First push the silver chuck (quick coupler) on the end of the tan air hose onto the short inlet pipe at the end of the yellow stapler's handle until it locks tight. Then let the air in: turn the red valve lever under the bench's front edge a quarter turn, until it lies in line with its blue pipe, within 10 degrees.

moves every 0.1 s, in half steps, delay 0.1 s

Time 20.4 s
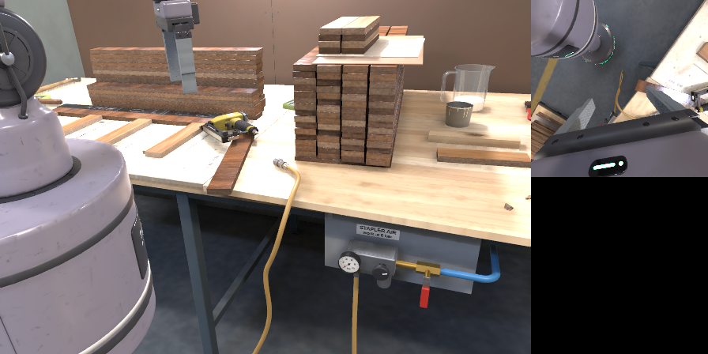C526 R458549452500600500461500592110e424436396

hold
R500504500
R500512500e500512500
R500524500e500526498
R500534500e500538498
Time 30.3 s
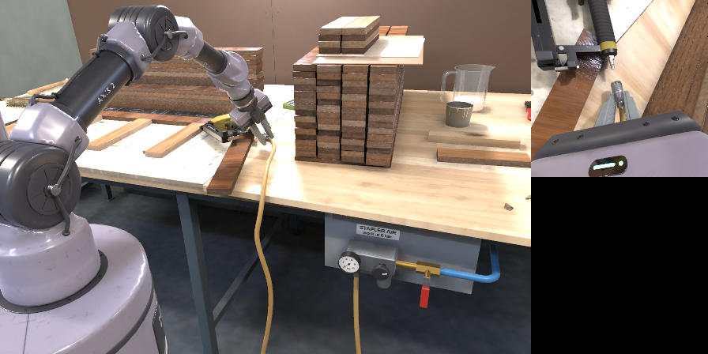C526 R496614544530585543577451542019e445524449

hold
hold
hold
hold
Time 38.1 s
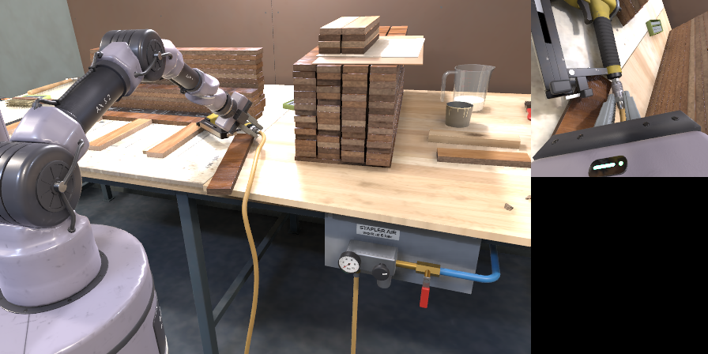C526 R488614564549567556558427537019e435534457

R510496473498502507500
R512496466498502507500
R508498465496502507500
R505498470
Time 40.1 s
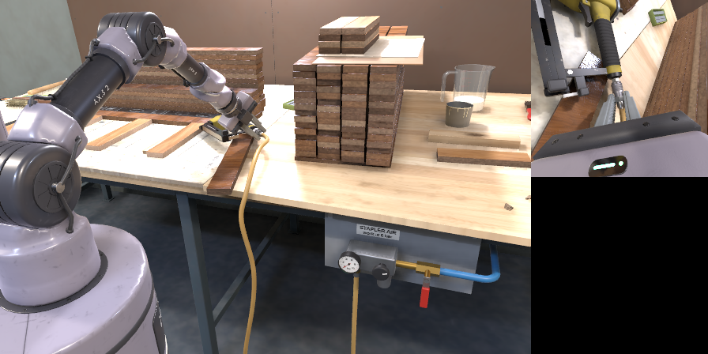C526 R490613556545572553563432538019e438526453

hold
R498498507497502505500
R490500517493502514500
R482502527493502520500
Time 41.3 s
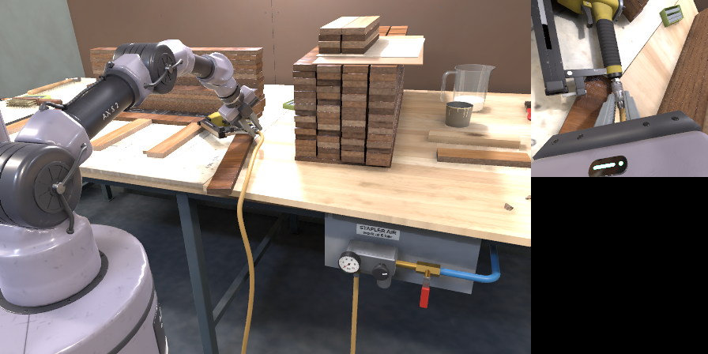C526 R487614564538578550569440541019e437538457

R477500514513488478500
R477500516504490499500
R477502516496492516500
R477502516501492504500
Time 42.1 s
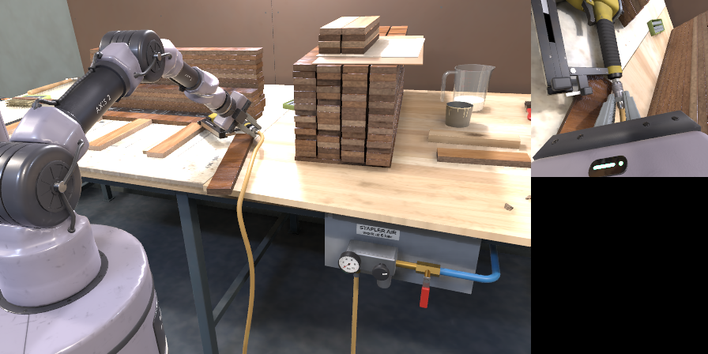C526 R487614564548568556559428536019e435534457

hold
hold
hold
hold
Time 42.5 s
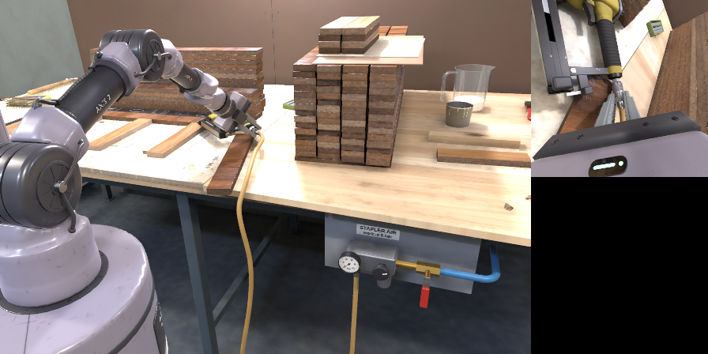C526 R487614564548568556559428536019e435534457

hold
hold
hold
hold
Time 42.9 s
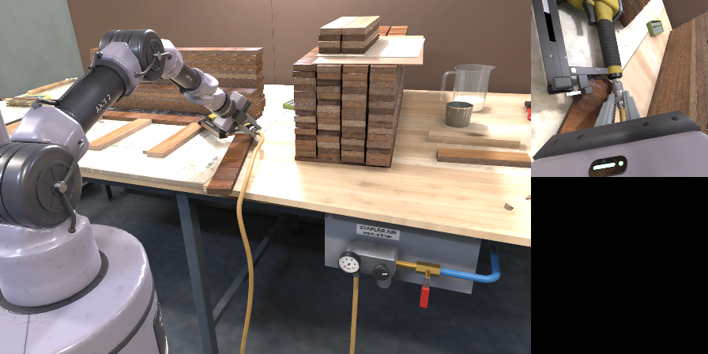C526 R487614564548567556559428536019e435534457

hold
R478500518495492514500
R478500518490492525500
R476502518489494532500
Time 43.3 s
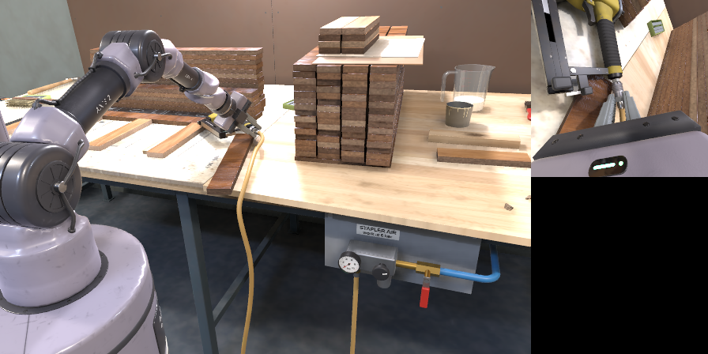C526 R487614565546570554561430538019e435535457

R474502519491494529500
R474502519500494508500
R483506513509494485500
R497508505511496479500
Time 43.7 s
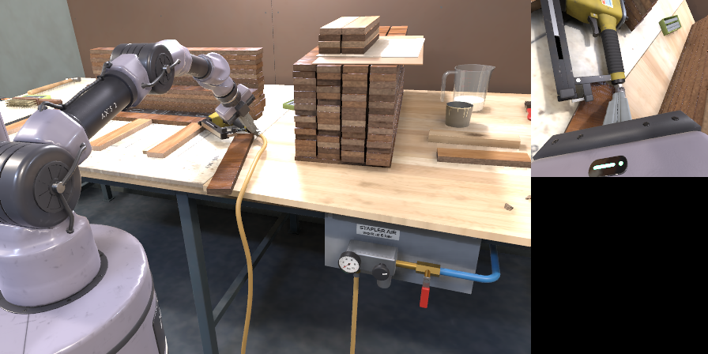C526 R484613567534579551569442543000e438540458

R497508503507498488500
hold
hold
R500500500500500500500
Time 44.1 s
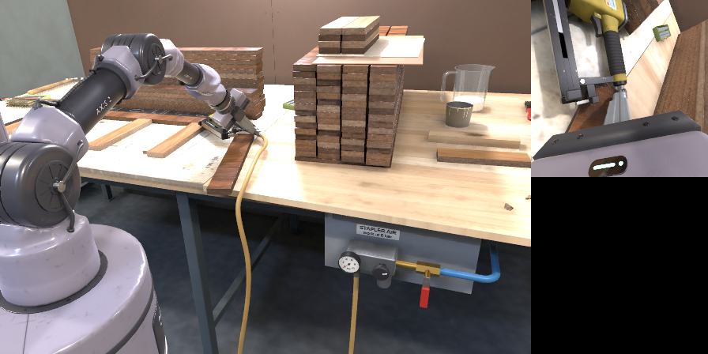C526 R484614567542572556562433540000e435536458

R500500500
hold
R500502500
hold
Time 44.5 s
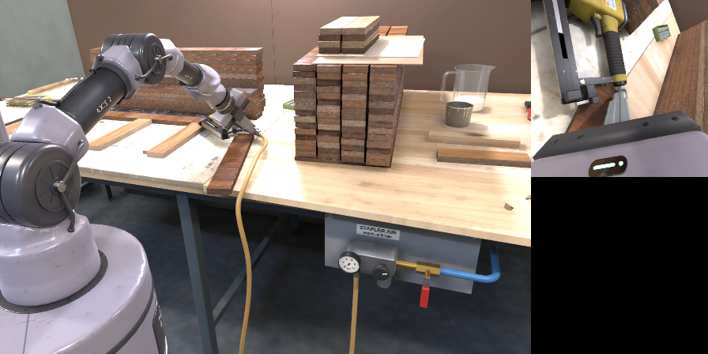C526 R484614567542572556562433540000e435536458

hold
R500494490500502500523
R501486479498504500534
R513490476498508500500
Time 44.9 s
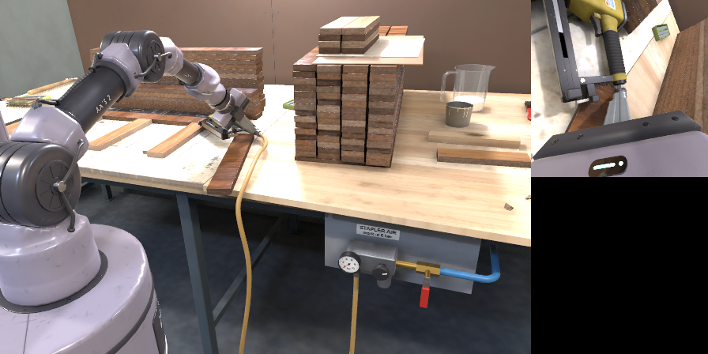C526 R484613566542572555562433540000e435535457

R522498480496510499500
R517502487496508499500
hold
hold
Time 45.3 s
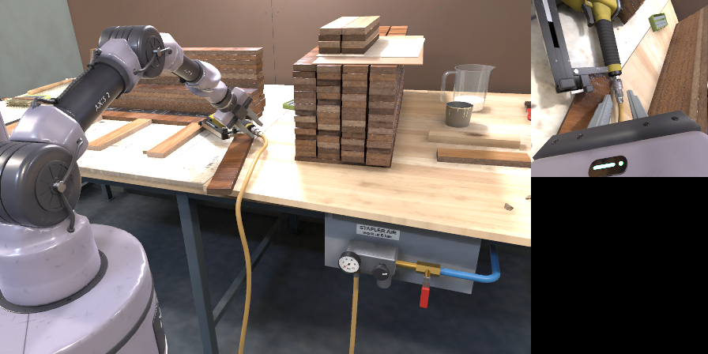C526 R487612562545573551564433538034e436532456

hold
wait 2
R509510502503498514493
R517518504506496525500
R518520508508496523500
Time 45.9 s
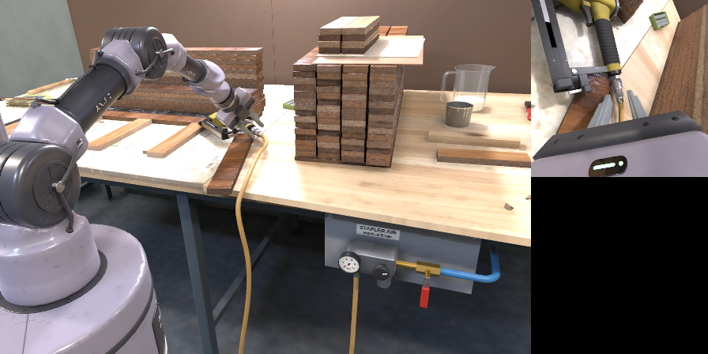C526 R488613563540575553568437537034e437533456

R512520514506496515500
R506518515
R505518511500500502473
hold
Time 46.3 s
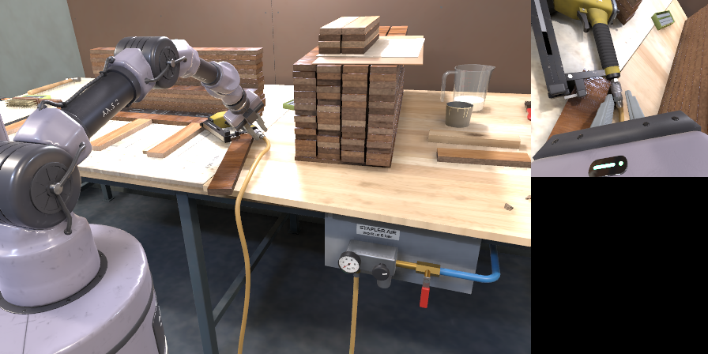C526 R490617565532577555574443537019e442538456

R502508501
hold
hold
hold
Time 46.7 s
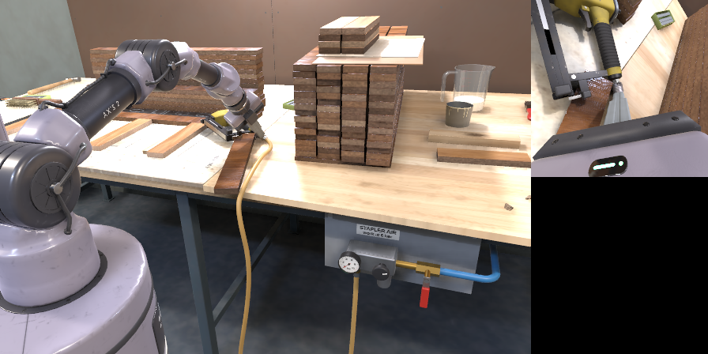C526 R490617565532576556573443536000e442539456

hold
hold
hold
hold
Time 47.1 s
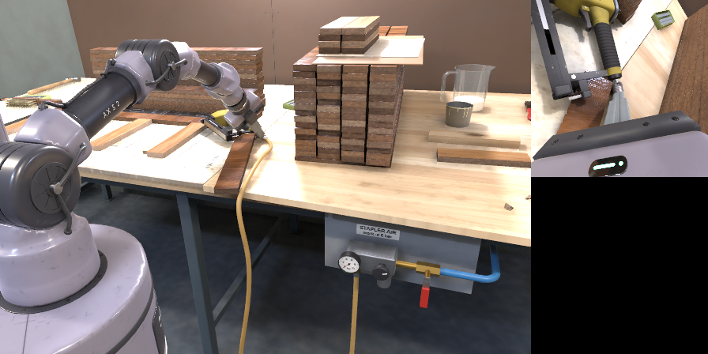C526 R490617565532576556573443536000e442539456

hold
hold
hold
R497496495500500500520
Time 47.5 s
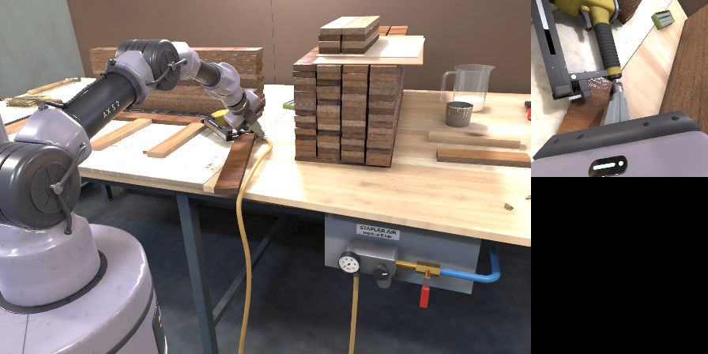C526 R490617565532576556573443536000e442539456

R493486489500500500535
R493482487
R495482489
R496488493
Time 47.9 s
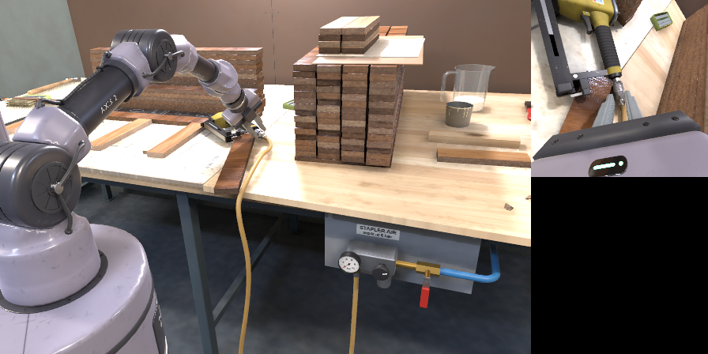C526 R489614563532576556573442536033e441534455

hold
hold
hold
hold
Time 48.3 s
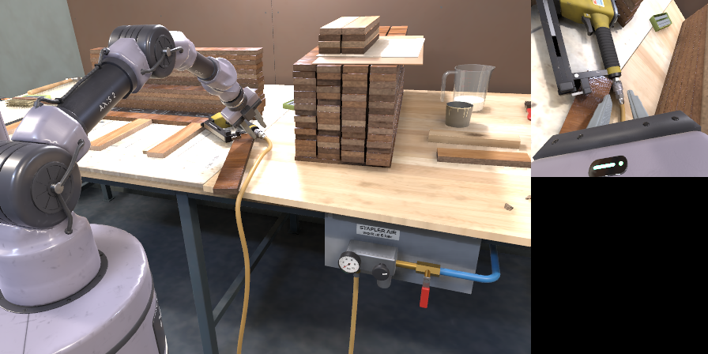C526 R489613562532576556573443536035e441532454

hold
hold
R504504499503494512493
R508506498506488523500
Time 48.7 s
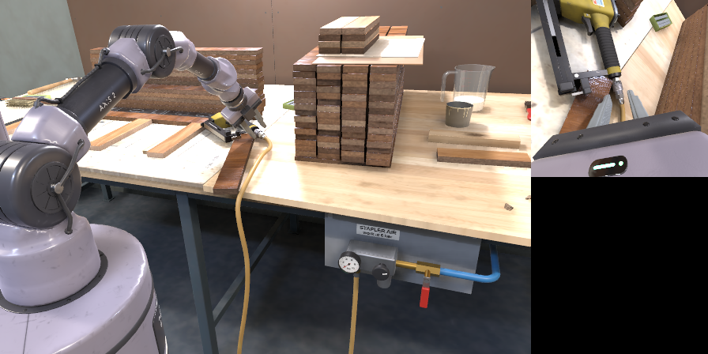C526 R489613562531577556574443536035e441532454

R511508501509484529500
R509510504512482530500
R508512508513484528500
R508514506509488520500
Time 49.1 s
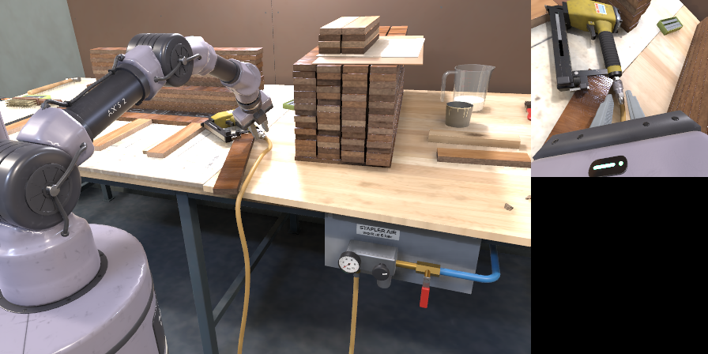C526 R491615563507577564580458542028e451538452

R503508505505494511500
hold
R500500500
hold
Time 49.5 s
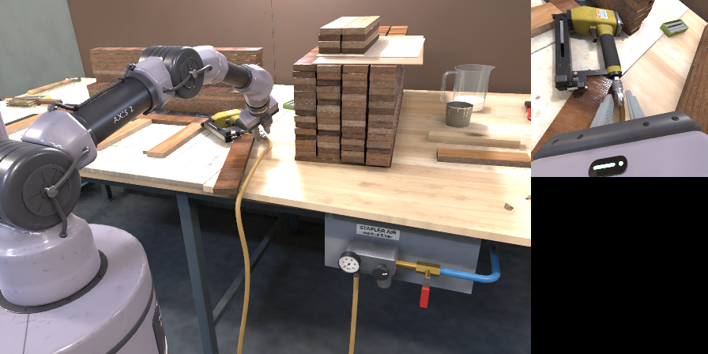C526 R491616563501576565581461543028e454542452

hold
R501504504
R502510508
R502510510
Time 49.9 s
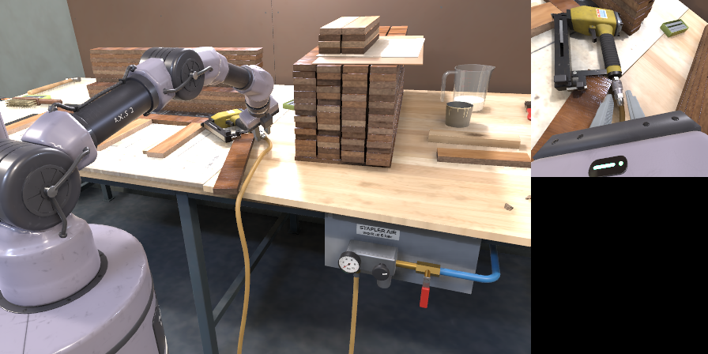C526 R492617564501576565581461543028e454543452

R502508508
hold
hold
R500502502500500500472
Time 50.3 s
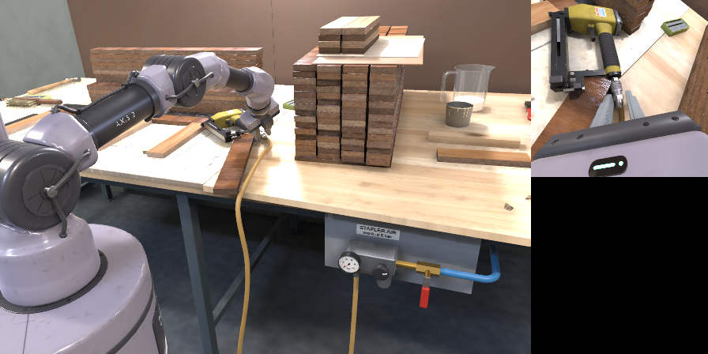C526 R492618565501576565581461543028e454546453

hold
hold
hold
hold
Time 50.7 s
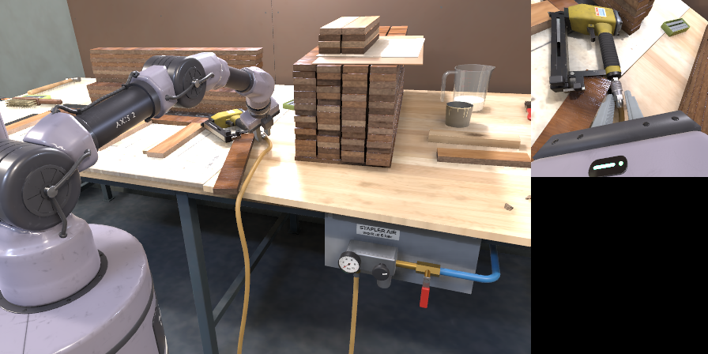C526 R492618565501576565581461544019e454547453

hold
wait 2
R500492500497500495500
R501482498493502487500
R500476494492504485500
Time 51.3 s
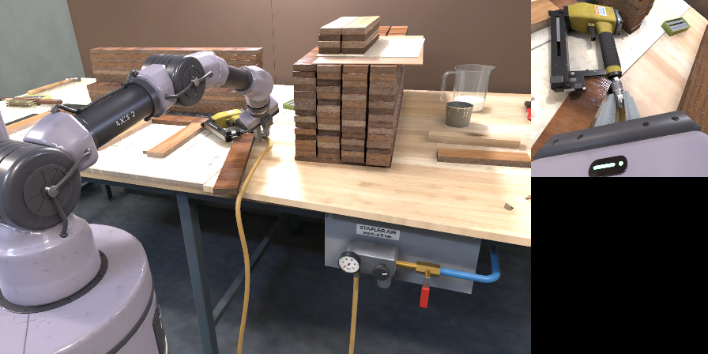C526 R492617565503577564580460544019e454546453

R497478488494504485500
R495486479496506484500
R490490469497506486500
R488494468497504488500
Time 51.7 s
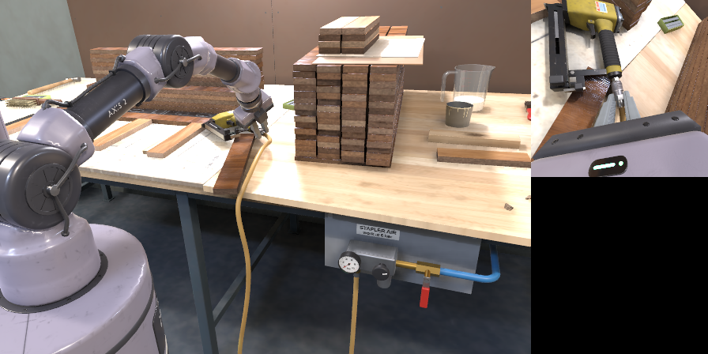C526 R491614561514579560578454542019e449537452

R489496472498504490500
R494498483
hold
hold
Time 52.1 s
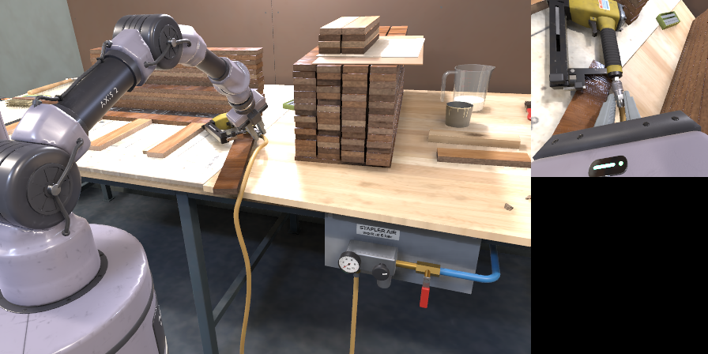C526 R489614556520578559577450540019e446528450

R500498500500498498500
hold
hold
hold
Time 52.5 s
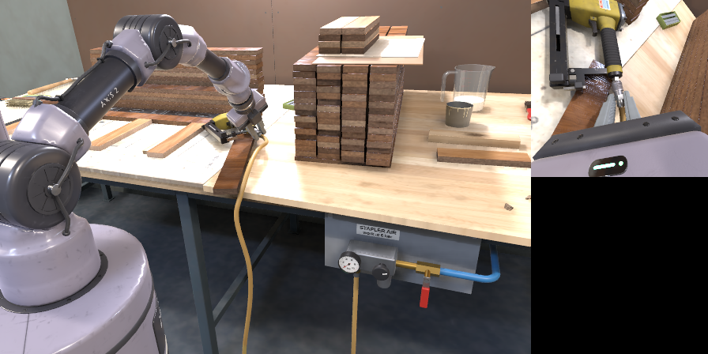C526 R490614556520579558577450541019e446528450

hold
hold
hold
hold
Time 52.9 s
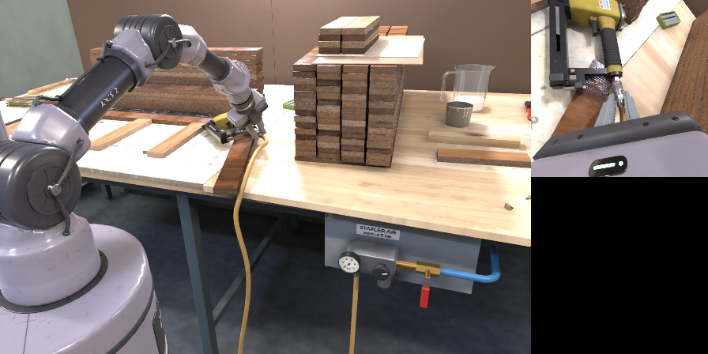C526 R490614556520579558577450541019e446528450

hold
hold
hold
hold
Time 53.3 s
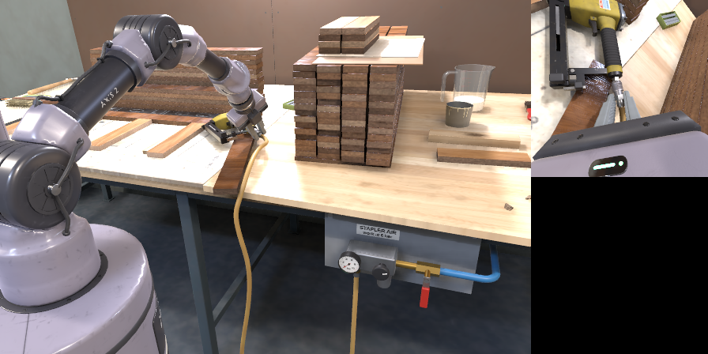C526 R490614556520579558577450541019e446528450

hold
R500500498500498500510
R500500498500498500509
hold
hold
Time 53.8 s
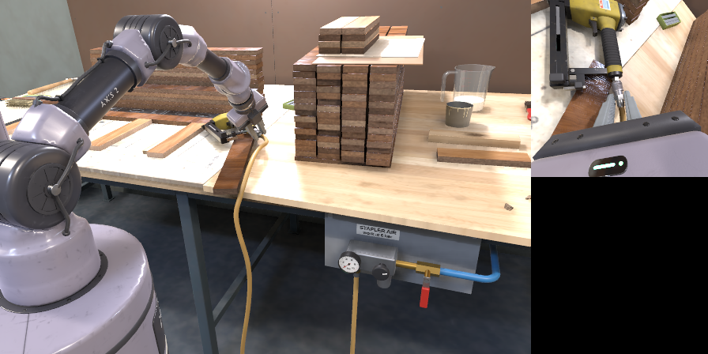C526 R490614556520579559576450541029e446528450

R500502500498502499500
R502508500496512499500
R502512500495520497500
R502508501497514497500
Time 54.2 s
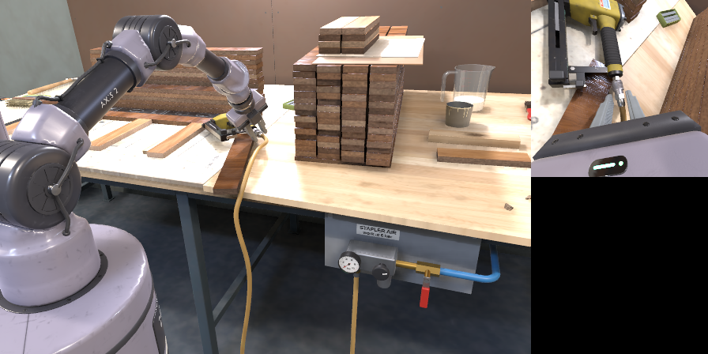C526 R490615556522579557578450539028e445528451

hold
R500502502
hold
R500502502498500499500
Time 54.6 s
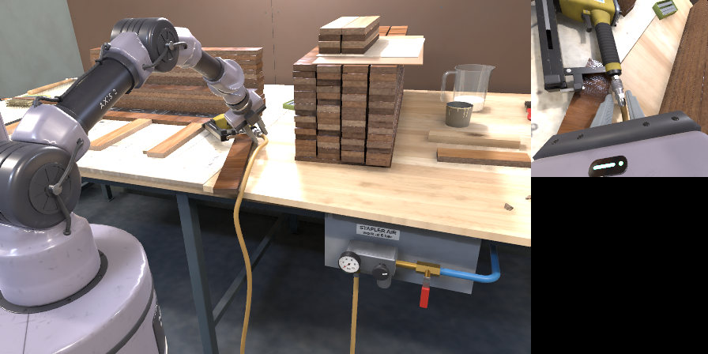C526 R490615556527580554579450535028e444529452

R501502506490498492500
R504502509484496485500
R503504505489498488500
R503504503497500495472
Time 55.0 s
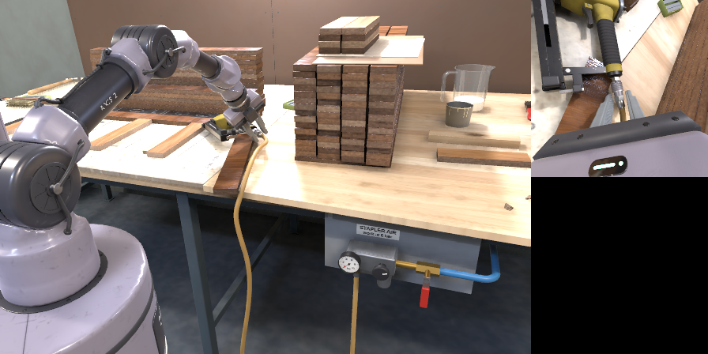C526 R490615557531582548575448540028e442532454

hold
hold
hold
hold
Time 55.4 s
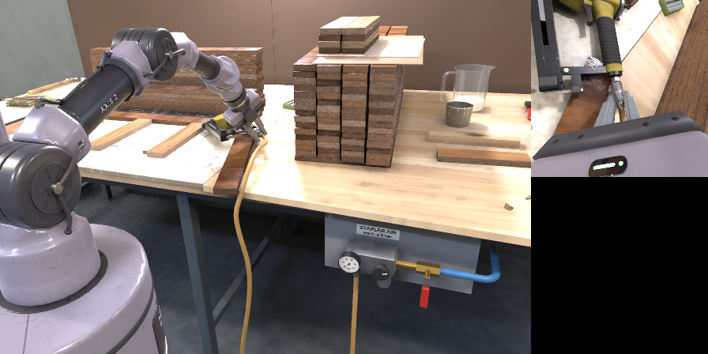C526 R491616557532582547575447541019e442534455

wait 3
R497498511
R491498523502502500500
R489498530
R489498530
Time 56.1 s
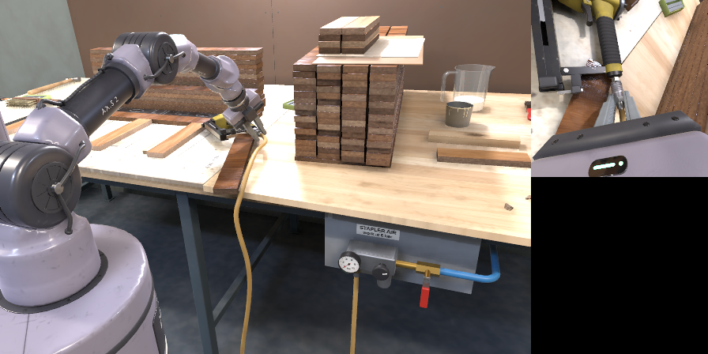C526 R490616559532582547575447540019e441536456

R491498531502500500500
R493496529502500500500
R495496520
hold
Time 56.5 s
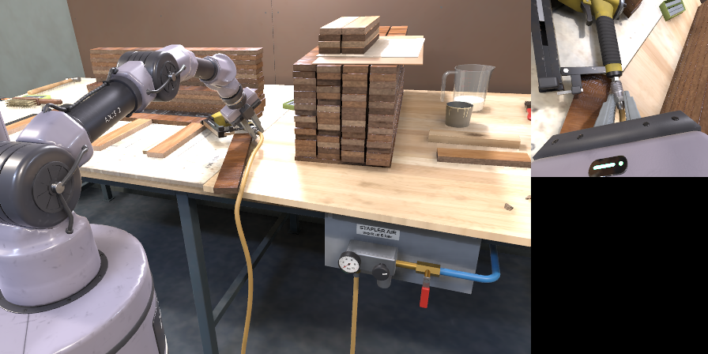C526 R488616564532583546576448540019e440546459

R498498507
hold
hold
hold
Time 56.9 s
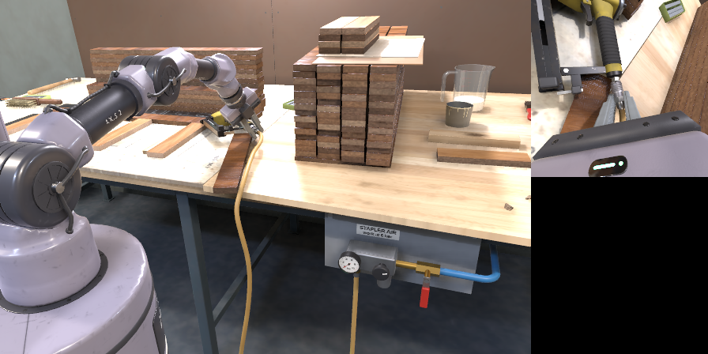C526 R488616565532582546576448539019e440547459

hold
hold
hold
hold
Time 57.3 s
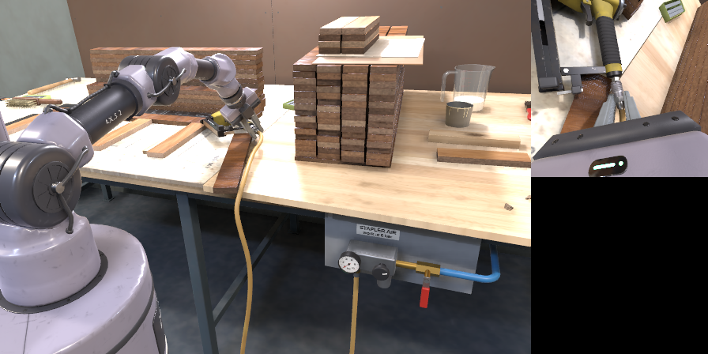C526 R488616565532582546576448539019e440547459

hold
hold
hold
R498498507
